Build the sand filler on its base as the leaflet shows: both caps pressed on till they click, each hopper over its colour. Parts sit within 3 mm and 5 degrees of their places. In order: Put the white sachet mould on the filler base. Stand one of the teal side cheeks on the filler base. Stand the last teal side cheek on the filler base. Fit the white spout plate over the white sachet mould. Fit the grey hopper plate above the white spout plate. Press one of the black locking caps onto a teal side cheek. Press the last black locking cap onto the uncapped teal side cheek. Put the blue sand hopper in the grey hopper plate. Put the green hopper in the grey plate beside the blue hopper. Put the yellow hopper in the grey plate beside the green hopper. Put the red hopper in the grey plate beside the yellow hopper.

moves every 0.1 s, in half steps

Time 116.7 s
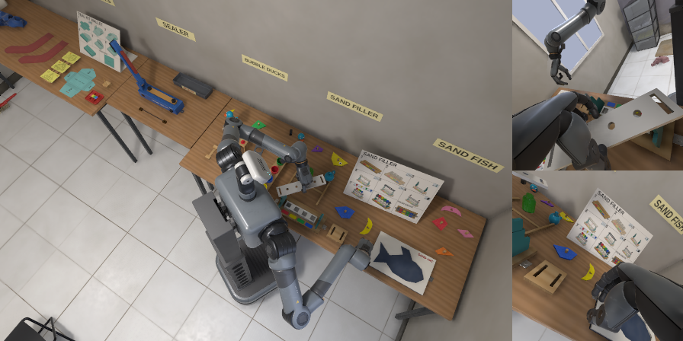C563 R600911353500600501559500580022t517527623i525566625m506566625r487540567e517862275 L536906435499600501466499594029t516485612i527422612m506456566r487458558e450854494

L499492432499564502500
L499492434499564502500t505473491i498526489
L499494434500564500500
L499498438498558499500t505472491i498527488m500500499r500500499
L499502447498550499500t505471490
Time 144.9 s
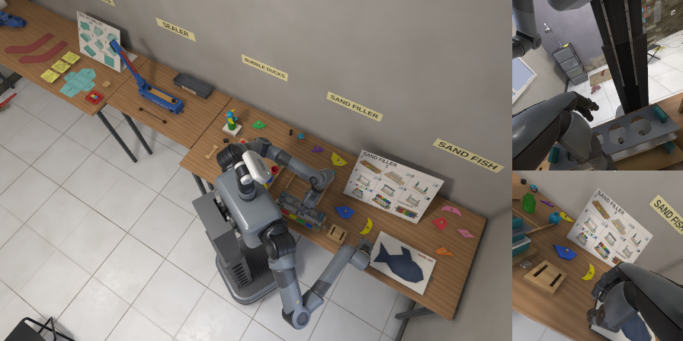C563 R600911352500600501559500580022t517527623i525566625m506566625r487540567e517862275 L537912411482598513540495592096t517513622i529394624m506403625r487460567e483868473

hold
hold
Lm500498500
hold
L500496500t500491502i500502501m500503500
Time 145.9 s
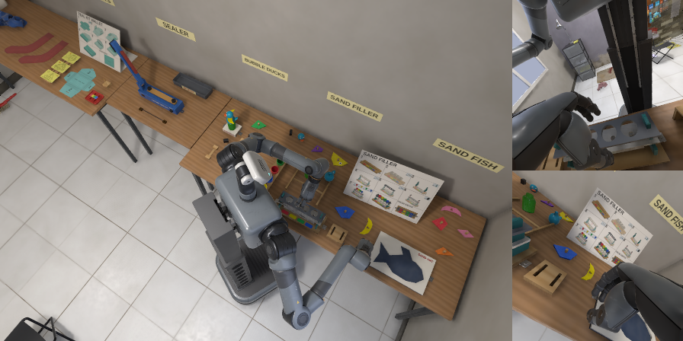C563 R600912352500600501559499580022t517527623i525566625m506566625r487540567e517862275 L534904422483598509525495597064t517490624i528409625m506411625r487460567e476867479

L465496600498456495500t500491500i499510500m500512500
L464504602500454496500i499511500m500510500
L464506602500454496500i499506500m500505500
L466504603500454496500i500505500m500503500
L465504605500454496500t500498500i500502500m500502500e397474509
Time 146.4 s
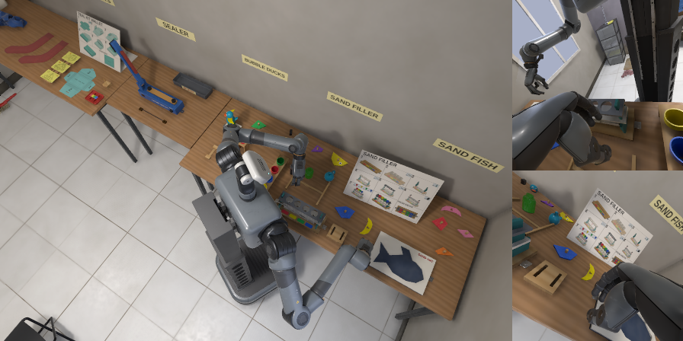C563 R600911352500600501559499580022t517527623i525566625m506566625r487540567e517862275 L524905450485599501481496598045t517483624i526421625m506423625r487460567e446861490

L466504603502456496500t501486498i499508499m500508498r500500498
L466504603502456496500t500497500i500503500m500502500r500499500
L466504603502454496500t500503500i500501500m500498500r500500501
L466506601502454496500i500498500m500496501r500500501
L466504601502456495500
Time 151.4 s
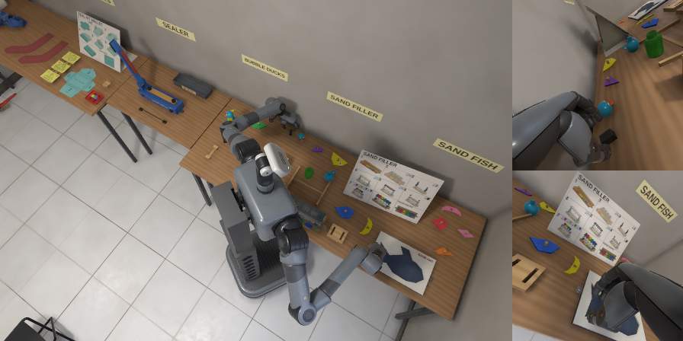C563 R614911347500600501567500574022t517527623i525566625m506566625r487540567e524862278 L524934547500600499402500518042t517482623i526424625m506424625r487460567e443859494

L495500503
L495500503
L496500501
hold
hold
hold
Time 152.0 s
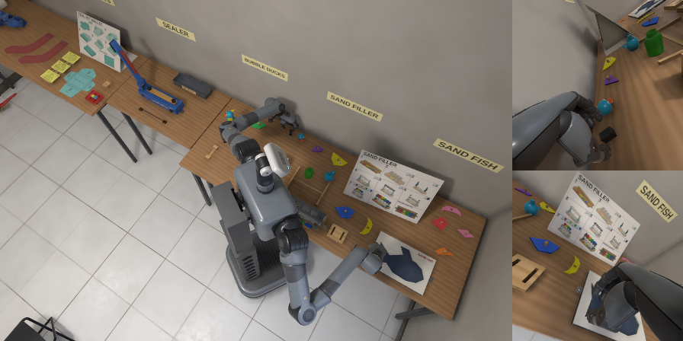C563 R614911347500600501567500574022t517527623i525566625m506566625r487540567e524862278 L523934547500600500402499517042t517482623i526424625m506424625r487460567e442859493

L506510500501500498500t500495500i500505500m500505500
L511524499
L511536499i500505500m500505500
L511540499t500496500i500505500m500505500
L504534499i500505500m500505500
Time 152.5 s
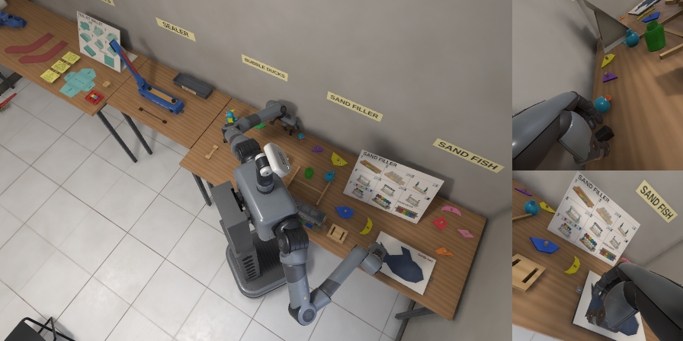C563 R614911347500600501567500574022t517527623i525566625m506566625r487540567e524862278 L525941547500600500402500517031t517477623i526430625m506430625r487460567e446863493

L500524500t500497500i500505500m500505500
L500512500t500497500i500505500m500505500
Lt500496500i500505500m500505500
Lt500496500i500505500m500505500
Lt500496500i500505500m500505500
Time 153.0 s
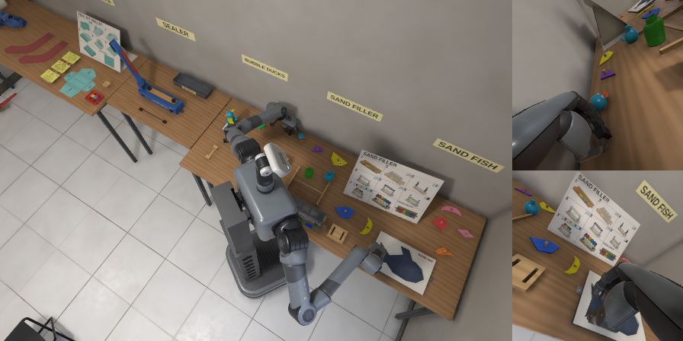C563 R614911347500600501567500574022t517527623i525566625m506566625r487540567e524862278 L525944547500600500402500517018t517472623i525438625m506438625r487460567e448864492

Lt500496500i499505500m500505500
Lt500496500i499506500m500505500
Lt500496499i500503499m500502499
Lt501486496i500506497m500506497r500500498
Lt502476491i499510495m500510494r500500497
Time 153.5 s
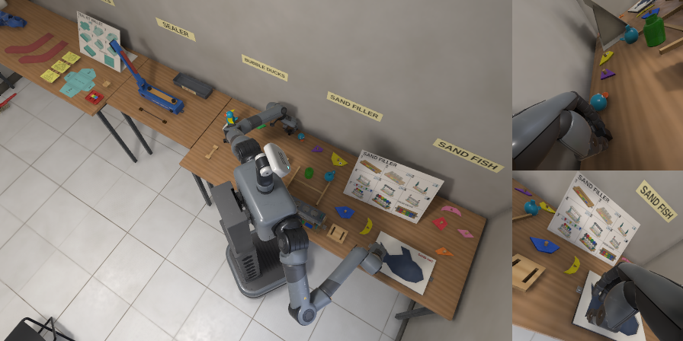C563 R614911347500600501567500574022t517527623i525566625m506566625r487540567e524862278 L525944547500600500402500517012t517470624i525442625m506442625r487460566e447864492

Lt503474490i499512495m500511494r500500497
Li499513495m500512494r500500497
Li499514495r500500497
L500498500r500500497
L500484500r500500497
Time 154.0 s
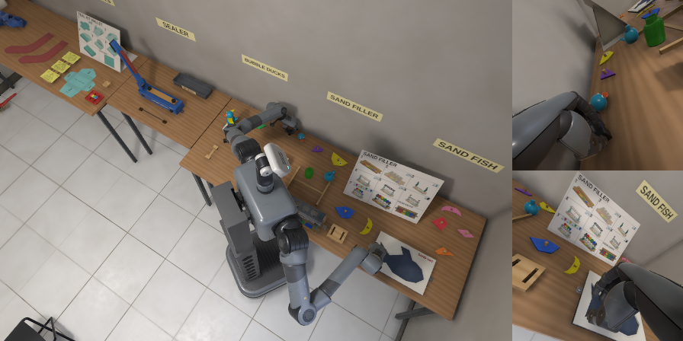C563 R614911347500600501567500574022t517527623i525566625m506566625r487540567e524862278 L525944547500600500402500517010t517468623i525442625m506442624r487460561e447864492

L500464500500502500500
L501438496r500499497
L506420489
L514410477500502500500e467460512
L524412464500506500500r500499499
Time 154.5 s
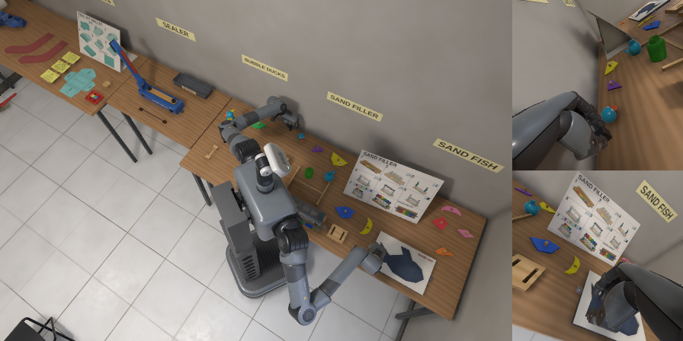C563 R614911347500600501567500574022t517527623i525566625m506566625r487540567e524862278 L527927545500600501402500519010t517468623i525442625m506442624r487459557e440857494

L538426447498508499500
L548442436498508499500
L557458428500510500500
L559474422500510500500
L560482419498510499500
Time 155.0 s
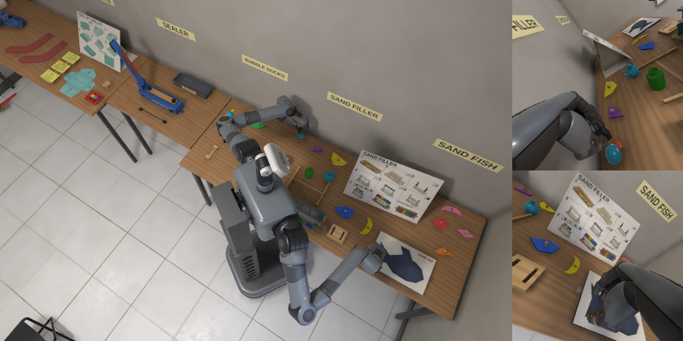C563 R614911347500600501567500574022t517527623i525566625m506566625r487540567e524862278 L540912528501600501404500526010t517468623i525442625m506442624r486458557e439853496

L562484419498512499500
L562484419501512498500
L562484419501510498500
L562484419500510500500
L562484419498512499500
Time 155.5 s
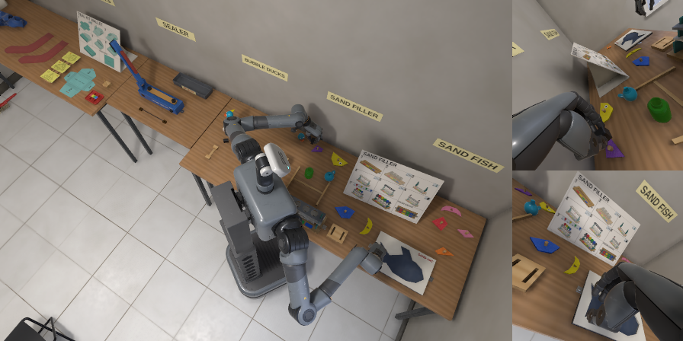C563 R614911347500600501567500574022t517527623i525566625m506566625r487540567e524862278 L558908506501600501407501536010t517468623i525442625m506442624r486458557e449857498

L561484421499512497500
L559484420501510498500
L559484420501510498500
L561484421501510498500
L561484421500510500500
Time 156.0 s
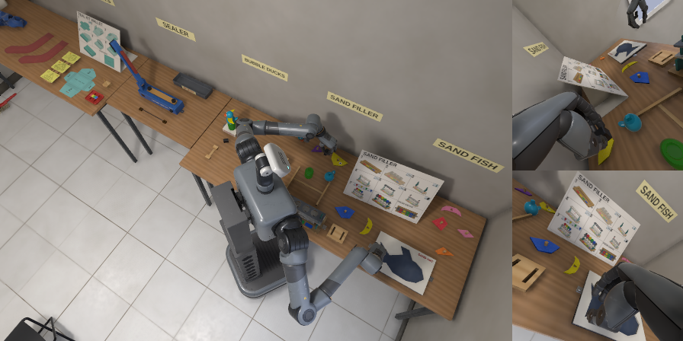C563 R614911347500600501567500574022t517527623i525566625m506566625r487540567e524862278 L574904484502600501411501545010t517468623i525442625m506442624r486458557e464862498

L561484421498510499500
L558486426499510497500
L550488436501510498500
L533490456
L519492473500504500500
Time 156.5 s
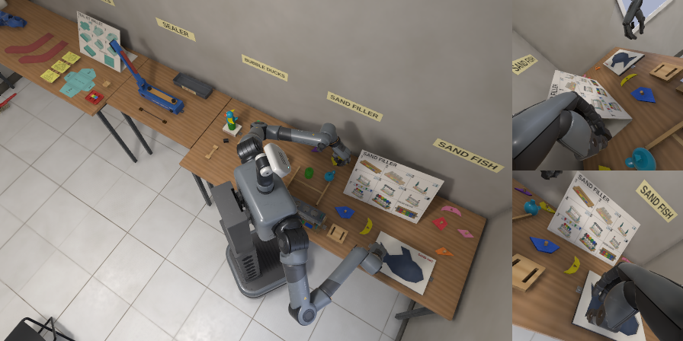C563 R614911347500600501567500574022t517527623i525566625m506566625r487540567e524862278 L588900467503600501415502552010t517468623i525442625m506442624r486458557e481865496

L508498488
hold
L499500502499500497500
hold
hold
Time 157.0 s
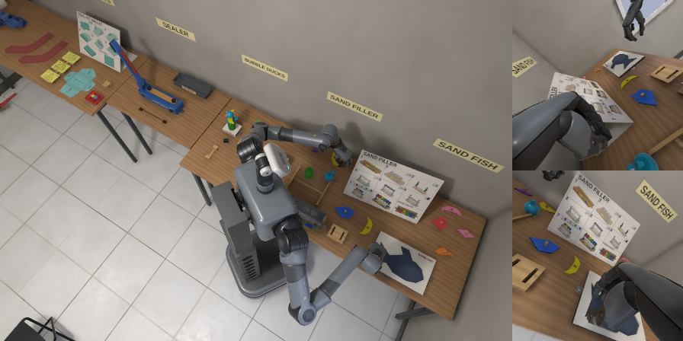C563 R614911347500600501567500574022t517527623i525566625m506566625r487540567e524862278 L590900465503600501416503553010t517468623i525442625m506442624r486458557e482866495

B500500501
B500500510
B500500526
R499500502 B500500545
R500498506 L497500503 B500500559
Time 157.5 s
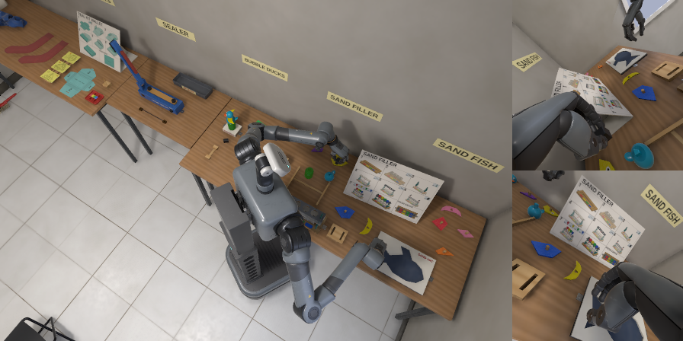C563 R616912356500600501562499578022t517527623i525566625m506566625r487540567e530862282 L584900472503600501412502548010t517468623i525442625m506442624r486458557e475866495

R500498506 L496500505 B500500565
B500500564
B500500556
B500500544
B499500527
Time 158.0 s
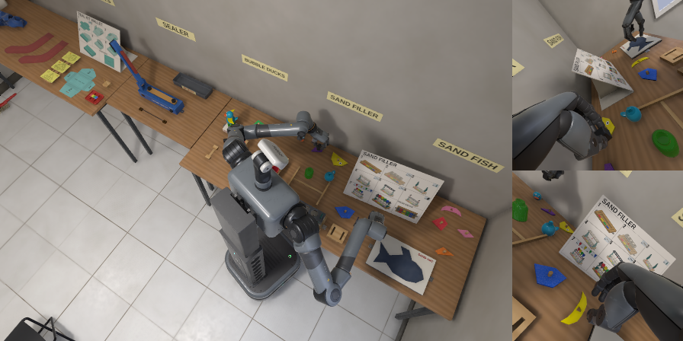C563 R618911388500600500544500590022t517527623i525566625m506566625r487540567e551862296 L562900493503600501404503527010t517468623i525442625m506442624r486458557e450866492

R501500496 L504500498 B498500509
B492500495
B481500486
B469501482
B458501479
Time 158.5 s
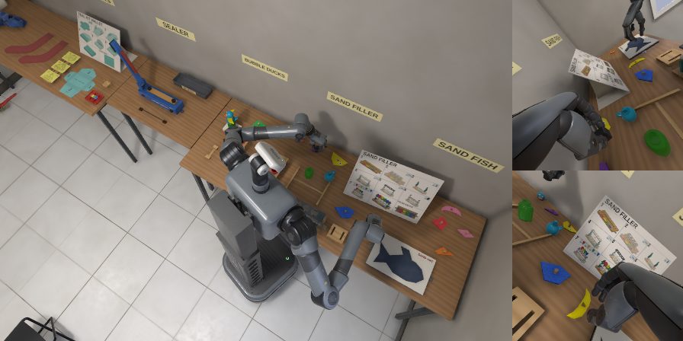C563 R614912380499600500546500589022t517527623i525566625m506566625r487540567e544862289 L560901487503600501404502529010t517468623i525442625m506442624r486458557e447866488

R493496493 L493494493 B450501475
L496496495 B443501471
R498498499 B438502466
B435502463
B435502463
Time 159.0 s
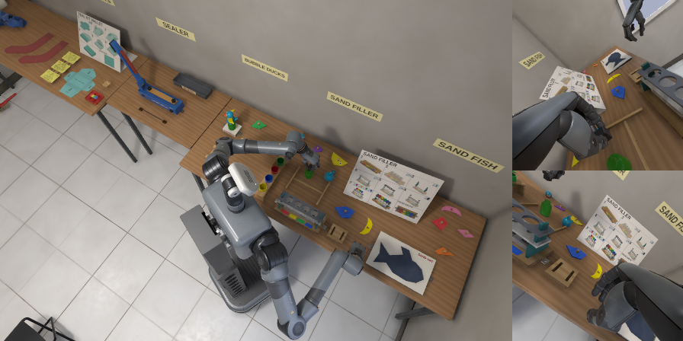C563 R587912344500600501556500583022t517527623i525566625m506566625r487540567e507862263 L547900457503600501409503541010t517468623i525442625m506442624r486458557e436866471

B437502465
B440502466
B447501470
B455501475
L503504503499500502500 B465501480
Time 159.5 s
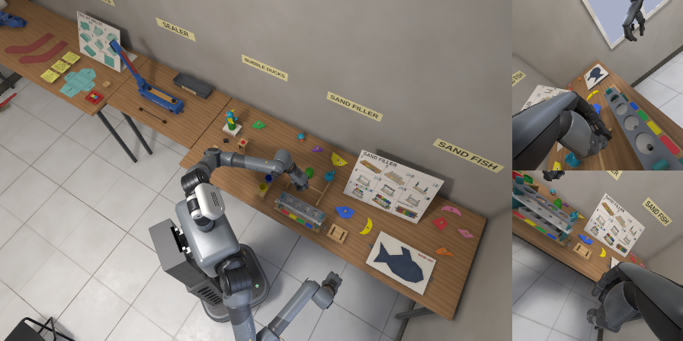C563 R557911312500600501565499576022t517527623i525566625m506566625r487540567e469862241 L530899429504600501414503551010t517468623i525442625m506442624r486458557e422866457

L505504504 B476500485
R505502504 L505502504 B488500494
hold
L504504506
hold
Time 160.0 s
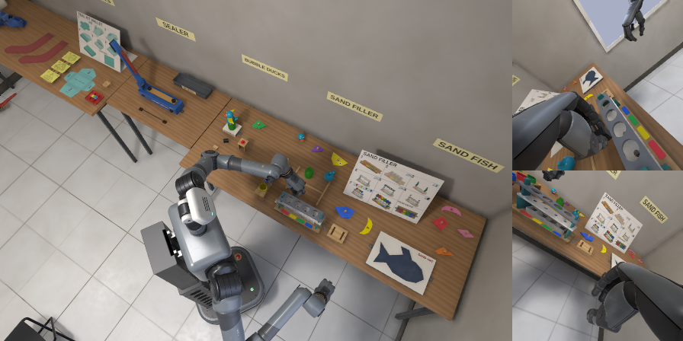C563 R551911306500600501567499574022t517527623i525566625m506566625r487540567e461862237 L527900424503600501415502553010t517468623i525442625m506442624r486458557e419866454

hold
hold
hold
hold
hold
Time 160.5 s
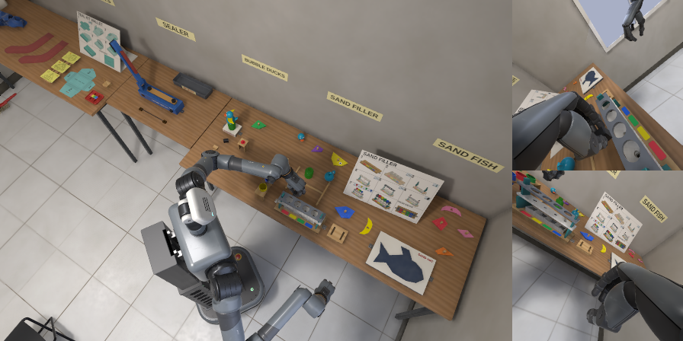C563 R551911306500600501567499574022t517527623i525566625m506566625r487540567e461862237 L527900423503600501416502553010t517468623i525442625m506442624r486458557e420866454

hold
L501500498
L510500489
L524500478
L545500464
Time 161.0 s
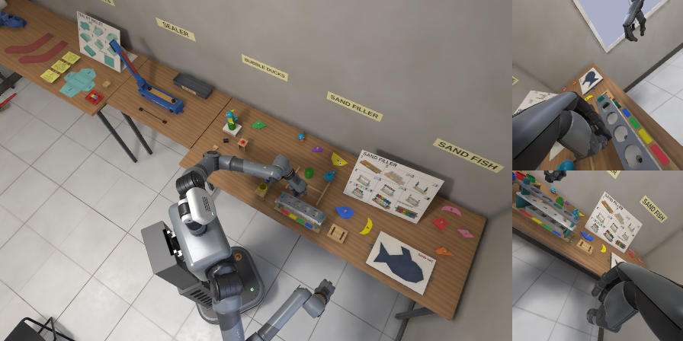C563 R551911306500600501567499574022t517527623i525566625m506566625r487540567e461862237 L529900421503600501416502554010t517468623i525442625m506442624r486458557e423866453

L562502453498500499500
L571502443
L573502437498502499500
L575500436
L575500438499500497500
